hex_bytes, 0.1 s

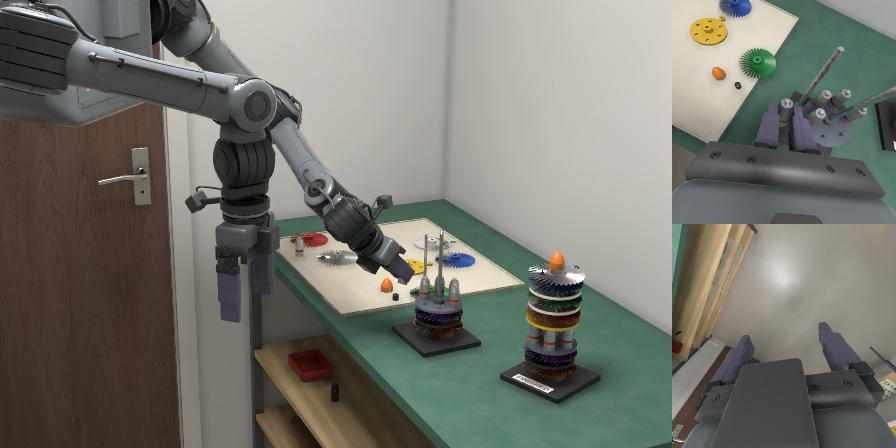R -125 584 1338, 0 100 0, -37 0 -93, 94. L 136 764 1888, 55 69 47, 66 0 -76, 19. Base. Camera 893, 0 33 94, 100 0 0

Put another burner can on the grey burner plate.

8008008008008008000007C88F075B7FB8C5804FF8800800800
